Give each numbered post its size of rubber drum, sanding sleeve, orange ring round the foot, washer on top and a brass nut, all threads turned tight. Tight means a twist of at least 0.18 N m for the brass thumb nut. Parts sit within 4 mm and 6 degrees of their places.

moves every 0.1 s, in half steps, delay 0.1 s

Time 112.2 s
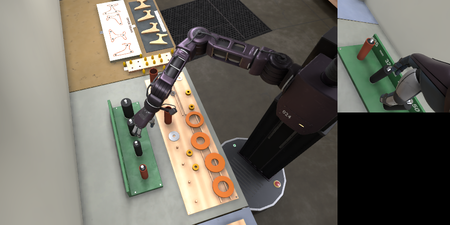C558 R483718365499600500424499435054t513506604i520573606m505572606r492534555l482533550e540665437

R507506617
R506506615
R507506617
R507506617
R506506615
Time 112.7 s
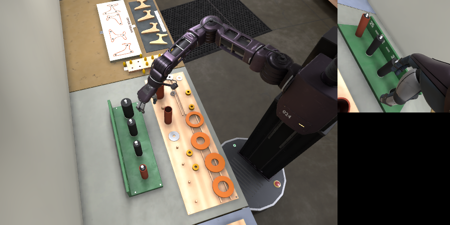C558 R484720395499600500424499435054t513506604i520573606m505572606r492534555l482533550e554666453

R505506617
R506506615e546516530
R506506615e543522527
R506506615
R506508613
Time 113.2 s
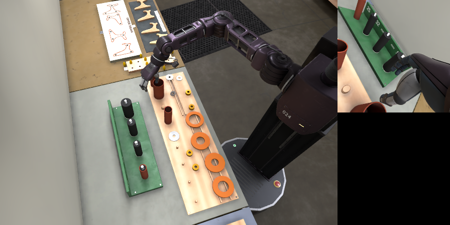C558 R486721425499600500424499435054t513506604i520573606m505572606r492534555l482533550e566669462

R506510607
R505510594
R503510568
R502512543
R501506518
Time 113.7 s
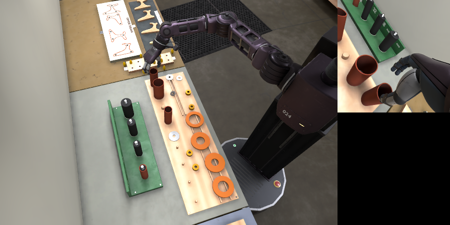C558 R487724449500600500424499435054t513506604i520573606m505572606r492534555l482533550e569671463

R501502504
hold
hold
hold
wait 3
R501512496
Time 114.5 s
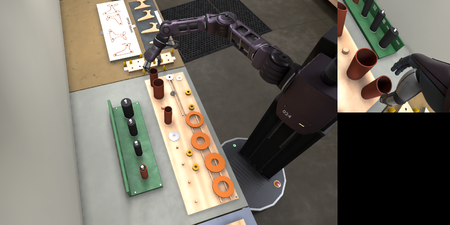C558 R487725451500600500424500435054t513506604i520573606m505572606r492534555l482533550e569671463

R501526496t500505500i500497500m500495500
R501536496
R501538498i500497500
R501532498t500501500i501500500m500499500
R501524498t500505500i500498500m500497499r500500499l501500499
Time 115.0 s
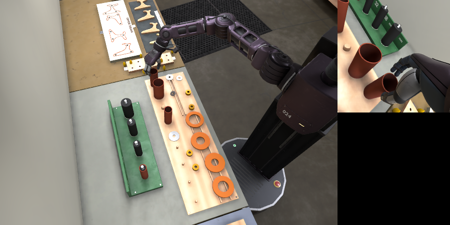C558 R487733450500600500424500435046t513510604i520570606m505568606r492534555l482533550e567673462

R501514498t500501500i500497500m500500499r500500501l501500500
Rt500504500i500498500m500498500r500500499l500500499
Rt500499500i500498500m500501500r500500501l500500501
Rt500504500i500495500m500496500
Rt500504500m500495500
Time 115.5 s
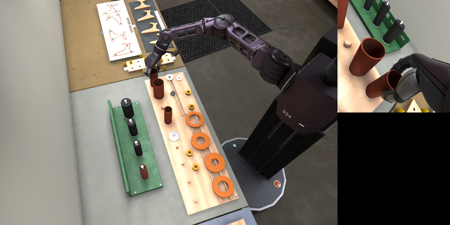C558 R487735450500600500424500435041t513513605i520567606m505566605r492534555l482533550e567673462

Ri500495500
Rt500502500i500499500m501500500
Rt500506499i500498499m500499499r500500498l500500498
hold
Rt500507499i500496499m500497499r500500497
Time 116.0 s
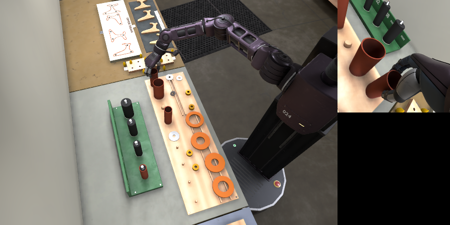C558 R487735450500600500424500435038t513514605i520564605m505565605r492534554l482533549e567673462

Rl500500498
hold
Rm500496500r500500498l501500498
hold
hold
R501490498
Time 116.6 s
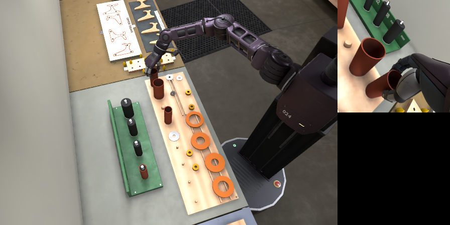C558 R487735450500600500424500435037t512514604i520564605m505565605r492534551l483533546e567673462

R501482498
R501484498
Rt502506499i499497500r500501499l500501499
hold
hold
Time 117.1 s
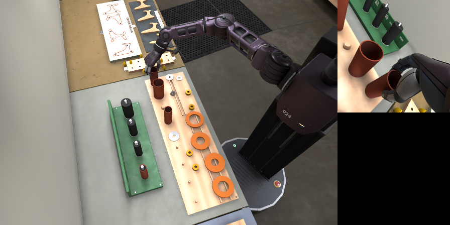C558 R487733451500600500424500435038t514514604i520564605m505564606r492534551l482534546e567673462

R501478498
R503454497
R503424497
R500404494499500498500t499506500
R496398480
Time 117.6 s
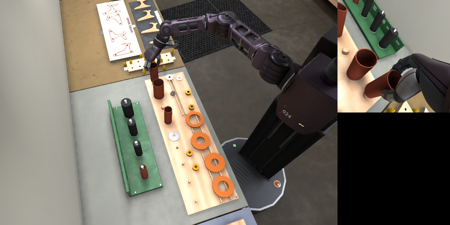C558 R487719450500600500424500435038t514514604i520564605m505564606r492534550l482534545e569670463

R490406459e488490493
R482426432
R476444411
R472464398
R471474394
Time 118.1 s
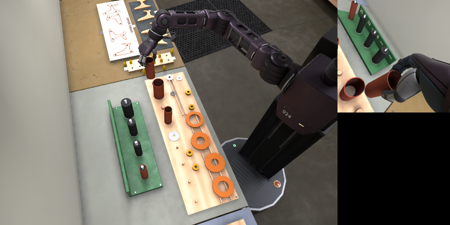C558 R482702433500600500424500435038t513514605i520564605m505564606r492534550l482534545e563667460

R472482389
R472488389
R472490389
R472490389
R472490389
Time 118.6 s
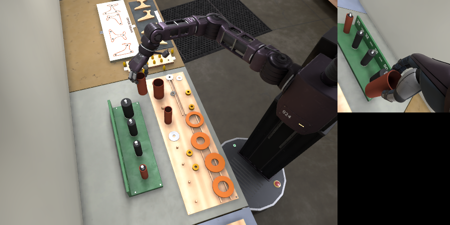C558 R474698406501600500424501435038t513514605i520564605m505564606r492534550l482534545e550664449

R473492391
R473496391
R473500393501500502500e455490430
R476508409e461490436
R481514428
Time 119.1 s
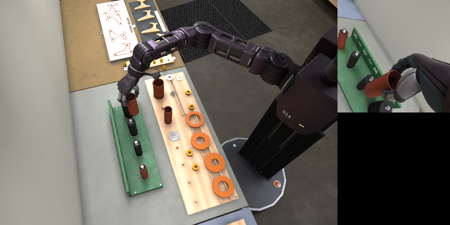C558 R467698379500600500424501435038t513514605i520564605m505564606r492534550l482534545e538662433

R492524459
R500528485
R502518501
hold
hold
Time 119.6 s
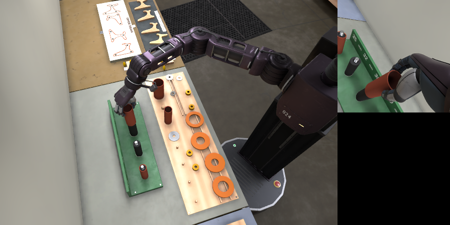C558 R465703374500600500424500435038t513514605i520564605m505564606r492534550l482534545e536663429

hold
hold
hold
R504498501
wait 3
R510498505497500511500
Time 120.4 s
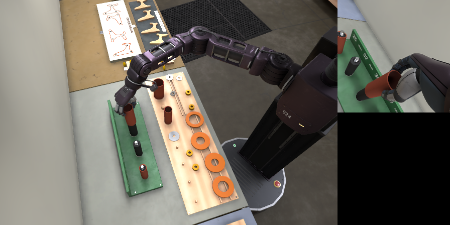C558 R465703374500600500424500435038t513514605i520564605m505564606r492534550l482534545e536663430

R518500513494500521500
R523502516489500520500
R521504515488500516500
R512506507
R506506500497500503500
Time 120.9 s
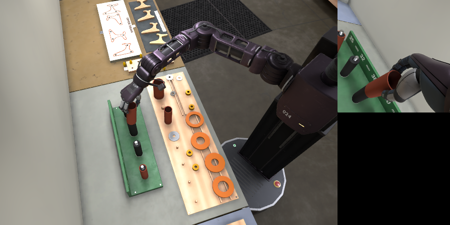C558 R469704377486599493425485436038t513514605i520564605m505564606r492534550l482534545e542665440

R501504496
R496502493
R491500490507500494500
R488500487511500488500
R487504485513500486500
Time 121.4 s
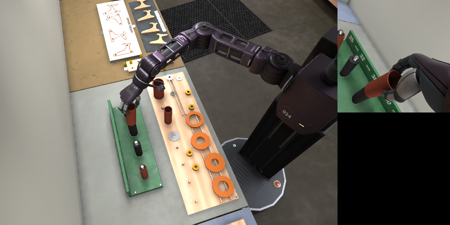C558 R467705376490599496425490435038t513514605i520564605m505564606r492534550l482534545e539665436

R490506486513500486500
R495506491509500489500
R499506496
R502506499
hold
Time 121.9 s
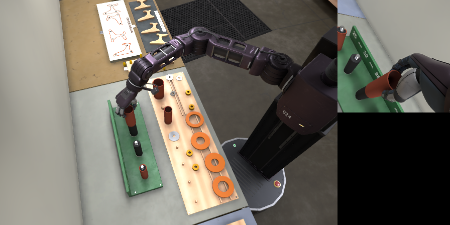C558 R465706374497600502424499435038t513514605i520564605m505564605r492534550l482534545e536664430

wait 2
R502500499t500503500i500499500m500498500
R502494499t501500500i500499500m500499500
R502474499497500497500t500498500i500502500m500502500
R504456501494500495500
R504458501496500495500
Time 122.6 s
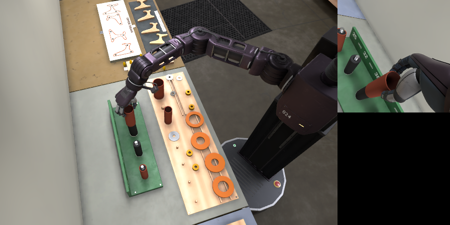C558 R465702374499600500424500435041t513512605i520565606m505566606r492534550l482534545e536664430

R504476501
R501490498500500500500r500500501l500500501
Rr500499502
Rt500501500r500499504l500500502
Rt500505500i500495500m500494500r500500504l500499504
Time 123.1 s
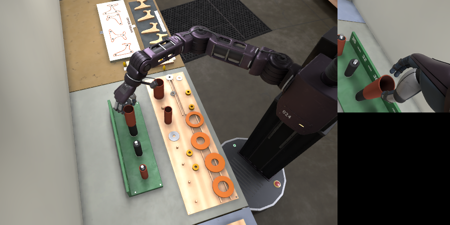C558 R465699374500600500424500435041t513512605i520566606m505566606r492534552l482534547e536663430

hold
R504500499t500506500i500495500m500494500
Rt500503500i500498500m500499500
Rt500506499i500497499m500497499r500500499l500500499
Rt500503500i500498500m500498500r499500500l501500500
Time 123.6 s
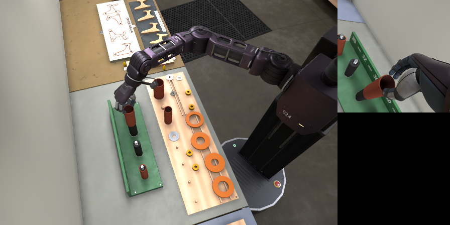C558 R466699374500600500424500435029t513519605i520560605m505560605r492534555l482533550e536663430

R502500499t500504499i500497500m500497499
R502510499t499500500i500501500m500501500r500500501l500500501
R501524498i500499500m500501500
R501540498m500501500
R502556499m500500501
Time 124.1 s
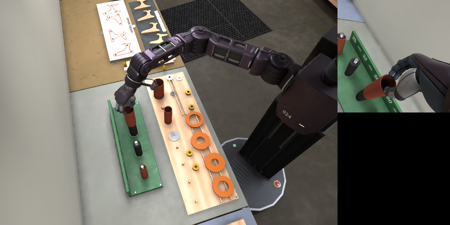C558 R466703374500600500424500435024t512521604i520558605m505558604r492534556l482533550e536664430

R500566500
R500568500t501498500m500501501e498510501
R502568499i500501500m500501501
R504568499
R504568499
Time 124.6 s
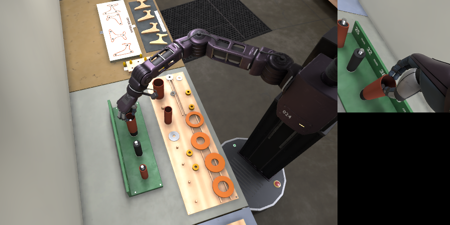C558 R465719374500600500424500435025t513521604i520558605m505558605r492534556l482533550e536667429

R502562499
R502552501t500498501
R504538501m500501501
R504530501
hold
